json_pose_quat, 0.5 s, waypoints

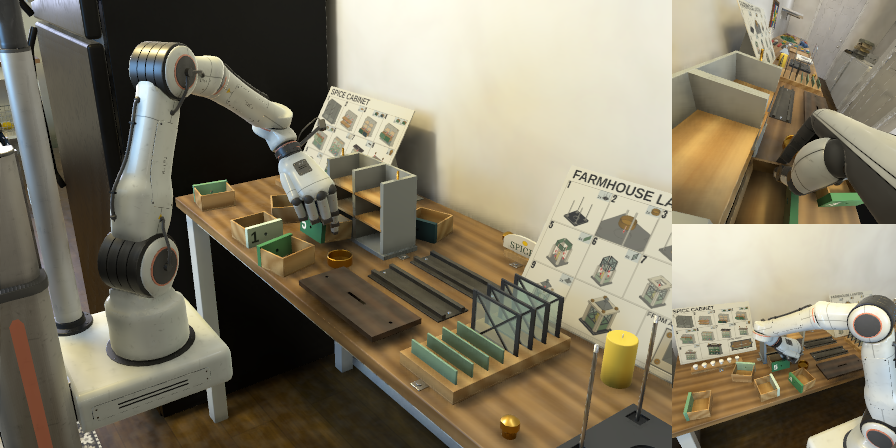R 556 121 56, 27 -5 -96, -15 -99 1, 0, tips 20 57 176, 23 75 179, 9 64 89, -15 61 79, -31 59 72. Base. Camera -219 -1158 694, 48 78 -39, 85 -53 -2
{"arm": {"position": [0.556, 0.121, 0.056], "rotation": [0.016, 0.988, -0.074, 0.137], "gripper": 0.000, "thumb": [0.020, 0.057, 0.176], "index": [0.023, 0.075, 0.179], "middle": [0.009, 0.064, 0.089], "ring": [-0.015, 0.061, 0.079], "little": [-0.031, 0.059, 0.072]}, "base": [0.000, 0.000, 0.000]}

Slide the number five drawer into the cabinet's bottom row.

{"arm": {"position": [0.558, 0.121, 0.057], "rotation": [0.012, 0.987, -0.074, 0.139], "thumb": [0.028, 0.093, 0.160], "index": [0.030, 0.039, 0.161], "middle": [0.009, 0.063, 0.089], "ring": [-0.014, 0.061, 0.079], "little": [-0.030, 0.059, 0.073]}}
